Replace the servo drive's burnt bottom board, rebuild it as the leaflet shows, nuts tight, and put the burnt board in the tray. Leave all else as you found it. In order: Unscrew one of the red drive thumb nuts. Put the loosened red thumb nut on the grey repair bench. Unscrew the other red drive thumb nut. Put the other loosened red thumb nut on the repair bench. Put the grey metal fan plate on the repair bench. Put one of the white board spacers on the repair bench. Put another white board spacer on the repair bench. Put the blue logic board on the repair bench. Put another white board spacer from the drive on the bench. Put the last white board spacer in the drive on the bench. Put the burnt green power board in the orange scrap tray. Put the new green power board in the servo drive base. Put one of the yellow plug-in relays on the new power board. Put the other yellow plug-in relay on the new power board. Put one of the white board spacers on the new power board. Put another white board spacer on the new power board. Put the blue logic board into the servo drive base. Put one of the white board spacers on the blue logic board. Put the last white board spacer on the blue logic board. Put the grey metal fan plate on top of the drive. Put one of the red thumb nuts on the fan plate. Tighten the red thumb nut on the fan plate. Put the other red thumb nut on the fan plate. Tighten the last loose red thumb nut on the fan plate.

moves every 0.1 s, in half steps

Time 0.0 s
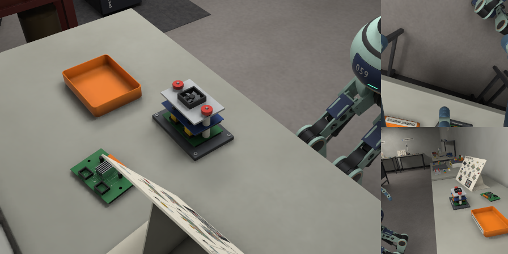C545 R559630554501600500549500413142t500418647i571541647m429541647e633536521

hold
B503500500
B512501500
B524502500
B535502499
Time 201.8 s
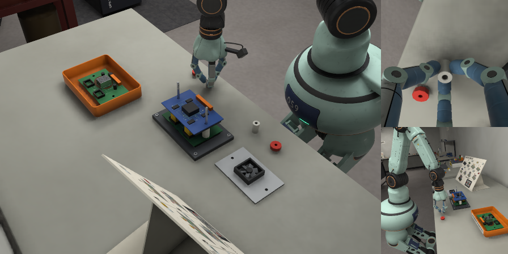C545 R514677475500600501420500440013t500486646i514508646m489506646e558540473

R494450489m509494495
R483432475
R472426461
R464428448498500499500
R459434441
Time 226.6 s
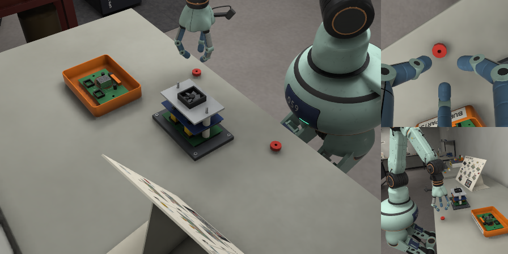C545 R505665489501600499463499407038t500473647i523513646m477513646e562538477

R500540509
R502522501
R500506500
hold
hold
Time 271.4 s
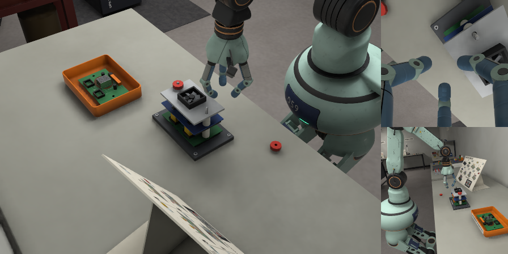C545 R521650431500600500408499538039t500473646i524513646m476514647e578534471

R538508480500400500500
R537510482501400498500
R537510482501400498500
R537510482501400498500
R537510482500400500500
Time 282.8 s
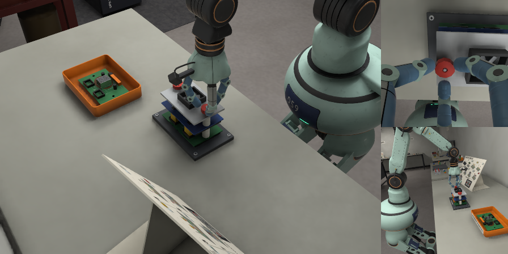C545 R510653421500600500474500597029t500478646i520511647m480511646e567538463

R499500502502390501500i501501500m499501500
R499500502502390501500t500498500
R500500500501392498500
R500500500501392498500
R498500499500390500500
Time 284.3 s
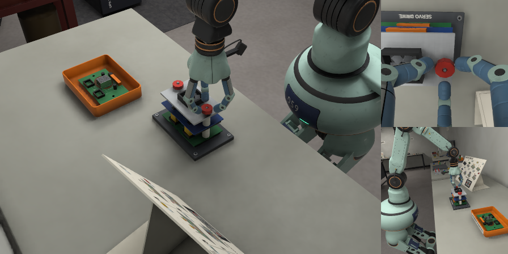C545 R510653421499600500523500403033t500476646i521512647m479512646e567538463

R500500500501390498500
R500500500500390500500
R500500500502392501500
R500500500502390501500
R501500498500390500500
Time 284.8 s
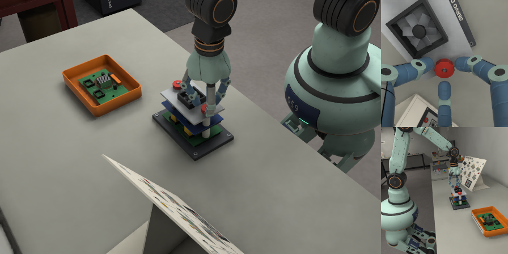C545 R510653421500600501596500471033t500476646i521512647m479512646e566539462

R500500500500396500500
R500506500500422500500
R500510500500450500500
R500508500500476500500
hold
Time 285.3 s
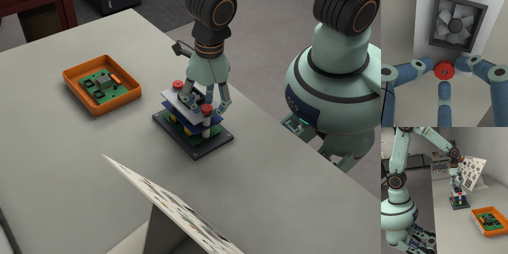C545 R510655421500600500594500534033t500476646i521512647m479512646e566539462

hold
hold
Rt500504500i496498500m504498500
hold
Rt500504500i496498500m504498500
Rt500505500i495497500m504498500
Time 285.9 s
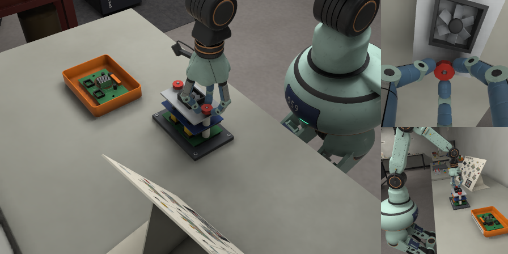C545 R510655421500600500594500534025t500479647i518510647m482510647e566539462

Rt500499500i499500500m504497500
Rt500503499i495497498m504497498
Rt500507497i491495495m508495496
Rt500509496i489494494m510494494
R500500500500524500500
R500500500500568500500
R500500500500598500500
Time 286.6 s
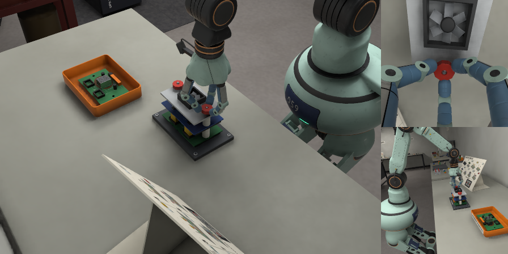C545 R510655421500600500599500511023t500480646i516509646m484510646e566539462

R500500500500606500500t500508496i489494494m510494494
R500500500499608502500t500509496i488494494m511493494
R500500500499608502500
R500498500498606499500
R500498500498606499500
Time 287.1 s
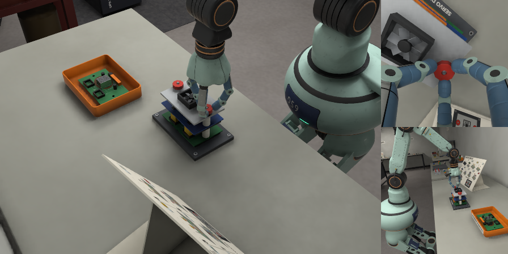C545 R510655421500600500562500421022t500481646i516509646m484510646e566539462

R500500500500608500500
R500498500500608500500
R500498500498606499500
R499500502498606499500
R499500502500608500500
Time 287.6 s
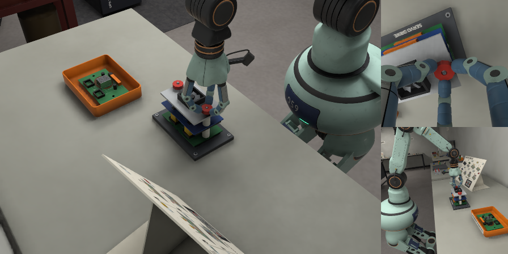C545 R510655421500600500466500406022t500481646i516509646m484510646e566539462

R500498500500608500500
R500498500500606500500
R500498500500606500500
R500500500500608500500
R500500500497606501500
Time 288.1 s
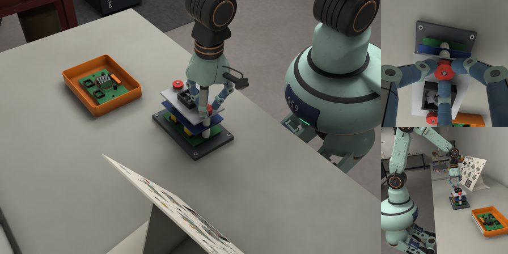C545 R510655421500600501402500480022t500481646i516509646m484510646e566539462

R500498500497606501500
R500498500500606500500
R500498500500608500500
R500498500500608500500
R500498500500608500500
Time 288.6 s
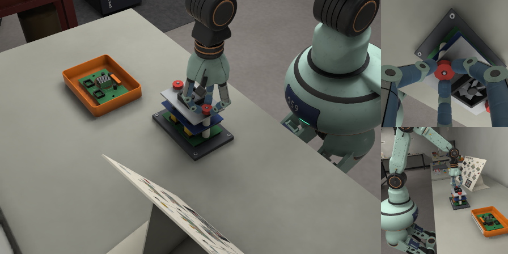C545 R510655421500600500432500573022t500481646i516509646m484510646e566539462

R500500500500606500500
R500500500499608502500
R500498500499606502500
R500498500498606499500
R500498500498606499500
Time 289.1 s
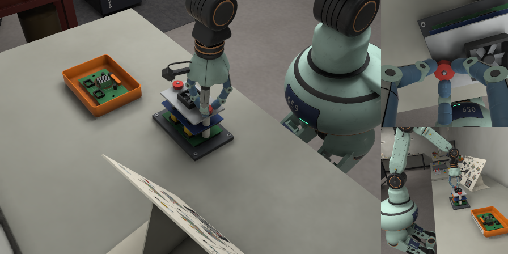C545 R510655421500600500526500597022t500481646i516509646m484510646e566539462

R500498500500582500500
R500500500500538500500
R500500500500510500500
R500498500
hold
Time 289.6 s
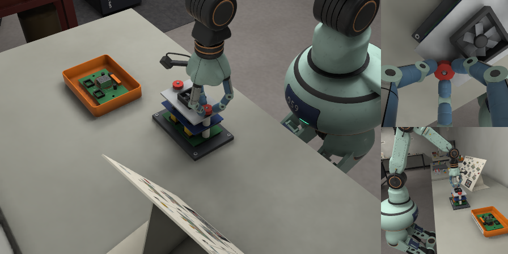C545 R510655421500600500559500580023t500481646i516509646m484510646e566539462

Rt500504498i494497497m505496497
R500496500t500499500i499500500m501500500
R500494500500492500500t500498500i502501500m498501500
R500494500500478500500t500497500i502501500m498501500
R500494500500450500500t500498500
R500496500500418500500i502501500m498501500
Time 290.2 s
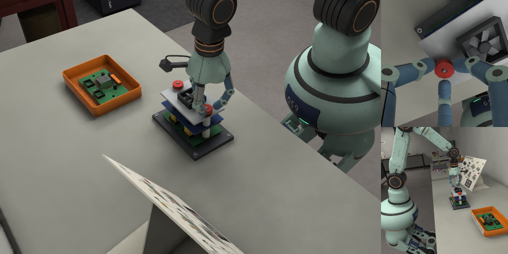C545 R510654421500600500535500594028t500477646i519511646m481511646e566539462

R500496500502398501500t500499500i502501500
R500498500502390501500i502501500m498501500
R500500500500390500500
R500500500500392500500t500499500
R500500500500392500500
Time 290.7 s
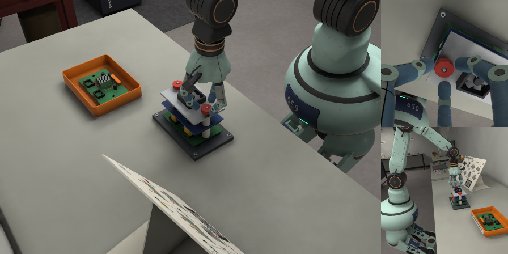C545 R510653421500600500438500578032t500476646i521512646m479512646e567538463

R500500500500390500500
R500500500500390500500
R500500500502392501500
R500500500502390501500
R500500500501392498500
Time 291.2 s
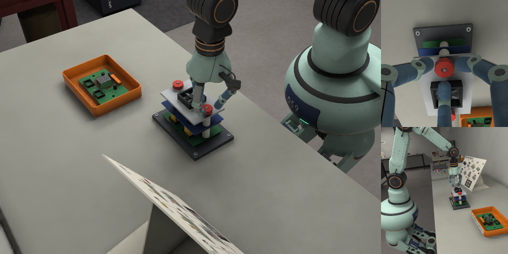C545 R510653421500600500401500486032t500476646i521512646m479512646e567538463

R500500500501392498500
R500500500500390500500
R500500500500392500500
R500500500502390501500
R500500500502390501500
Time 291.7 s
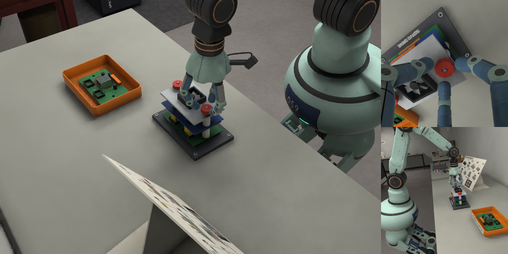C545 R510653421500600500463500407032t500476646i521512646m479512646e567539463

R500500500500390500500
R500500500500392500500
R500500500502392501500
R500500500502390501500
R500500500500390500500
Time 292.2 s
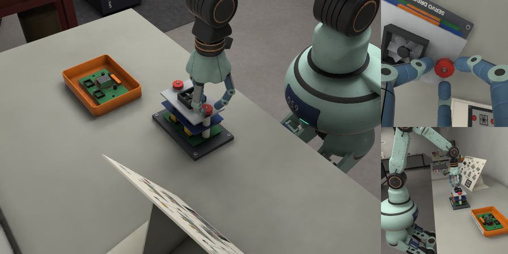C545 R510653421500600500561500421032t500476646i521512646m479512646e567539463

R500500500500392500500
R500500500500390500500
R500500500502390501500
R500500500502390501500
R500504500500408500500
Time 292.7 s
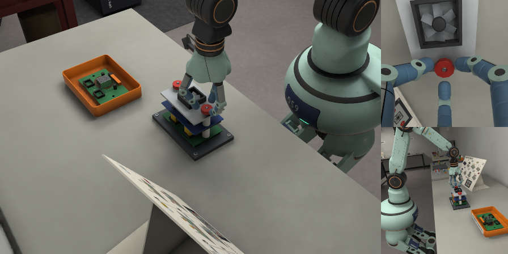C545 R510653421500600500599500511032t500476646i521512646m479512646e567539462

R500510500500438500500
R500510500500466500500
R500504500500486500500
hold
hold
Rt500504500i496498500m503498500
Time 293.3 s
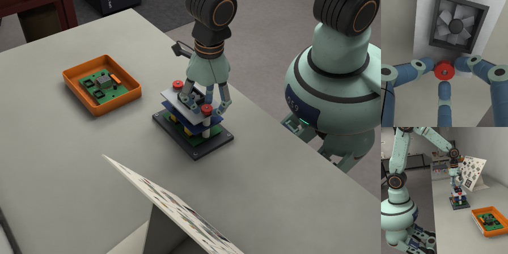C545 R510655421500600500594500534032t500476646i521512646m479512646e566539462

hold
Ri496498500
Rt500504500i496498500m503498500
Rt500499501i500501500m503498501
Rt500501499i497498498m502499499
Rt500505498i492495496m507496497
Rt500507497i490494495m508496495
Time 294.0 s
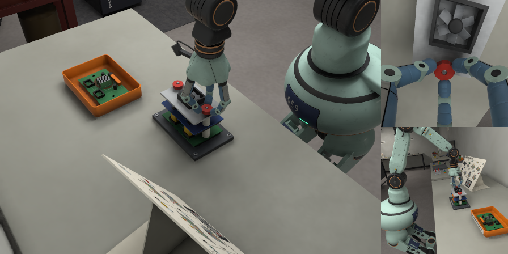C545 R510655421500600500594500534024t500480646i517509646m483510646e566539462

R500500500500508500500i491495496m507496496
R500500500500546500500t500505498
R500500500500586500500
R500500500500604500500t500506498m507495497
R500500500498604499500t500507497i490495495m508494496
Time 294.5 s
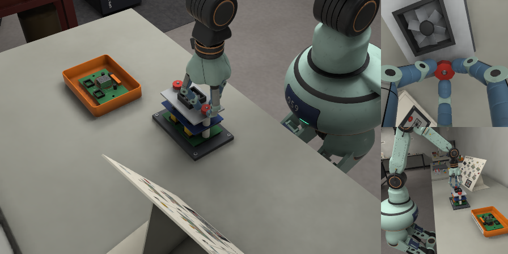C545 R510655421500600500596500471023t500480646i517509646m483510646e566539462

R500500500498606499500t500508496i488494494m510494495
R500500500500608500500m510494495
R500500500500608500500
R500500500500606500500m510493495
R500500500500608500500
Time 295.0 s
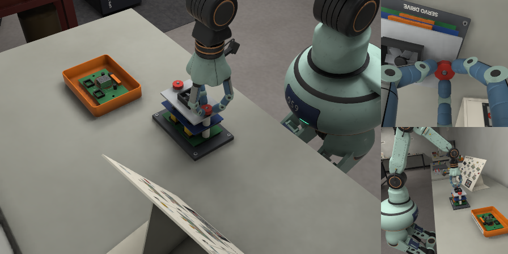C545 R510655421500600500525500403023t500481645i516509646m483510646e566539462

R500500500498606499500
R500500500498606499500
R500500500500608500500
R500500500500606500500
R500500500498606499500
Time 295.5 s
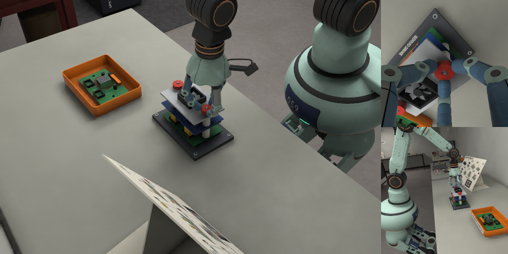C545 R510655421500600500431500427023t500481645i516509646m483510646e566539462

R500500500498606499500
R500500500500608500500
R500500500500608500500
R499500502500606500500
R499500502500606500500
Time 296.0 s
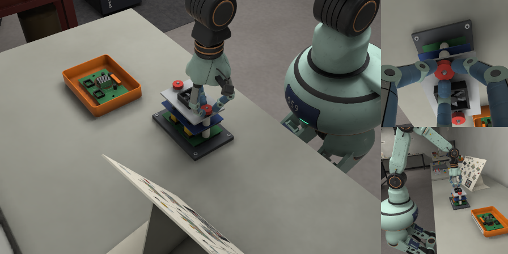C545 R510655421500600500402500520023t500481645i517509646m483509646e566539462

R500500500500606500500
R500500500500608500500
R500500500499606502500
R500500500499606502500
R500500500498606499500
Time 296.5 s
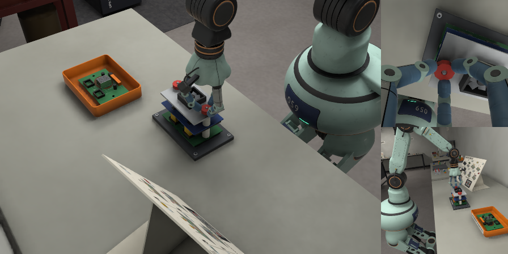C545 R510655421500600500465500594023t500481645i516509646m483509646e566539462

R500500500498608499500
R500500500500608500500
R500500500500606500500
R500500500500600500500
R500500500500562500500
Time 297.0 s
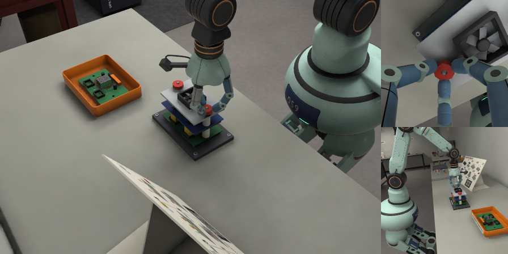C545 R510655421500600500556500583023t500481645i516509646m483509646e566539462

R500500500500522500500
Rt500506498i491495496m509495496
Rt500505498i493496497m507496497
Rt500504499i495497498m505497498
R500498500t500502499i498499499m502499499
R500496500500498500500t500499500i501500500m499500500
R500494500500484500500t500498500i502501500m498501500
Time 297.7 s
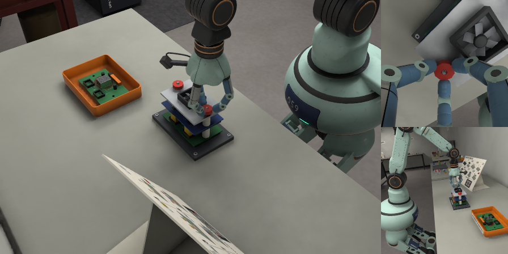C545 R510655421500600500559500581025t500480646i517510646m482510646e566539462

R500494500500464500500
R500494500500434500500i502501500
R500496500502406501500t500499500i502502500m499501500
R500498500502394501500t500498500m498501500
R500500500500390500500
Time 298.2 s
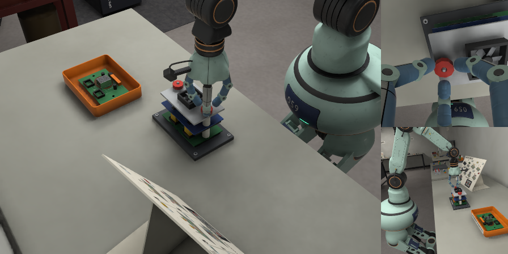C545 R510653421500600501495499600030t500477646i520511646m480511646e566539462

R500500500500390500500i501501500
R500500500500392500500
R500500500500390500500
R500500500500392500500m500501500
R500500500500392500500
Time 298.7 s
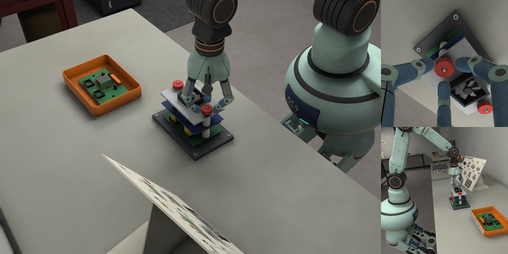C545 R510653421500600500411500546032t500476646i521512646m479512646e567538463

R500500500502390501500
R500500500502390501500
R500500500501390498500
R500500500501392498500
R500500500500392500500
